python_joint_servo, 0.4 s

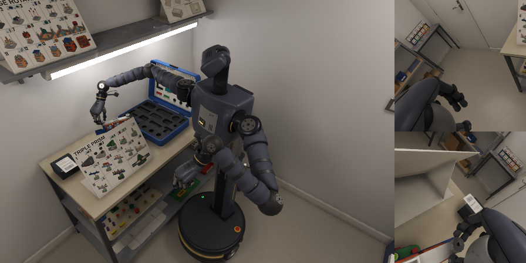R joints 85 92 -102 66 134 -57 -71, 420 -643 209, 0 0 -100, 87 49 0, 28, tips 15 25 124, 24 68 125, 6 68 126, -10 40 66, -21 39 60. L joints 58 53 -30 133 70 -101 41, 437 202 389, 0 0 -100, -94 34 0, 21, tips 15 -29 125, 24 -65 125, 7 -65 125, -10 -41 66, -21 -39 60. Torso joints 841. Base. Camera 838 694 1192, -53 -56 -64, -74 67 2
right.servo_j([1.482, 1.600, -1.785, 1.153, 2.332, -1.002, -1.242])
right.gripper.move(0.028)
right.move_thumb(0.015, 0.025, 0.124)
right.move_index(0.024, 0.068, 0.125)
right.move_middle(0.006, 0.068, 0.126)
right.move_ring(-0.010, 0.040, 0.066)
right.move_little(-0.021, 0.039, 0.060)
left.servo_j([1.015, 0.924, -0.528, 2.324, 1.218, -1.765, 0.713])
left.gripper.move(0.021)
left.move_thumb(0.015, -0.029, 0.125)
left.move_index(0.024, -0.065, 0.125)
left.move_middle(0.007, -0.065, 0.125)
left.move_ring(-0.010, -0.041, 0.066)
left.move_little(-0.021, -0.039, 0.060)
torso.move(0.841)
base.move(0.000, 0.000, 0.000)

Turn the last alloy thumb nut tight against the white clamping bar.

right.servo_j([1.471, 1.360, -1.830, 0.736, 2.467, -1.470, -1.861])
right.gripper.move(0.005)
right.move_thumb(0.015, 0.032, 0.124)
right.move_index(0.023, 0.064, 0.125)
right.move_middle(0.006, 0.064, 0.125)
right.move_ring(-0.010, 0.041, 0.065)
right.move_little(-0.022, 0.039, 0.059)
left.servo_j([1.013, 0.927, -0.526, 2.330, 1.219, -1.765, 0.717])
left.gripper.move(0.022)
left.move_thumb(0.015, -0.028, 0.125)
left.move_index(0.024, -0.066, 0.126)
left.move_little(-0.022, -0.039, 0.059)
